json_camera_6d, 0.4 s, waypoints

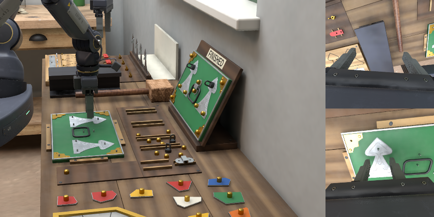R -228 8 1670, -1 94 33, 21 32 -92, 44. L -210 -277 1917, -1 95 32, -13 32 -94, 110. Base. Camera 590, 1 -95 -32
{"right": {"position": [-0.228, 0.008, 1.670], "rotation": [0.979, -0.058, 0.197, 0.205, 0.323, -0.924], "gripper": 0.044}, "left": {"position": [-0.210, -0.277, 1.917], "rotation": [0.992, 0.050, -0.116, -0.126, 0.319, -0.939], "gripper": 0.110}, "base": [0.000, 0.000, 0.000]}

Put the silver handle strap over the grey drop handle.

{"right": {"position": [-0.180, -0.001, 1.617], "rotation": [0.979, -0.058, 0.197, 0.205, 0.323, -0.924], "gripper": 0.040}, "left": {"position": [-0.211, -0.277, 1.917], "rotation": [0.992, 0.049, -0.116, -0.126, 0.320, -0.939], "gripper": 0.110}, "base": [0.000, 0.000, 0.000]}
